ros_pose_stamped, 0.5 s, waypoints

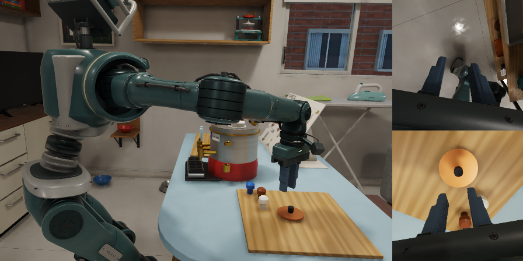R 419 -484 91, 0 1 -100, -100 -6 0, 30. L 402 401 192, 0 0 -100, 35 -94 0, 34. Base. Camera -229 -949 428, 56 79 -24, 82 -58 2
right_pose: {position: {x: 0.4190, y: -0.4844, z: 0.0914}, orientation: {x: -0.728, y: 0.686, z: 0.002, w: 0.003}}
right_gripper: {position: 0.0296}
left_pose: {position: {x: 0.4015, y: 0.4009, z: 0.1919}, orientation: {x: 0.984, y: 0.179, z: 0.001, w: 0.002}}
left_gripper: {position: 0.0344}
base: {forward: 0.0000, left: 0.0000, turn_left: 0.000}

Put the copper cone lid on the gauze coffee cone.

right_pose: {position: {x: 0.4140, y: -0.5063, z: 0.0606}, orientation: {x: -0.728, y: 0.686, z: -0.001, w: 0.002}}
left_pose: {position: {x: 0.4016, y: 0.4010, z: 0.1918}, orientation: {x: 0.984, y: 0.179, z: 0.001, w: 0.002}}
base: {forward: 0.0001, left: 0.0001, turn_left: 0.000}
